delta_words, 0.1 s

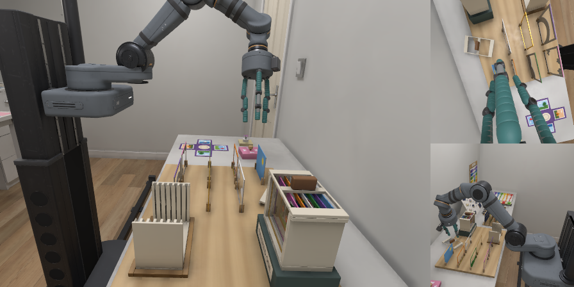R 136 159 726, 0 92 -38, -89 -18 -43, 56. Base. Camera 398, 1 33 94, 100 -4 0

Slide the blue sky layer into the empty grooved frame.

R right 20 down 22 away 17 tipnear 3 cw 16 tipright 7 B500500500
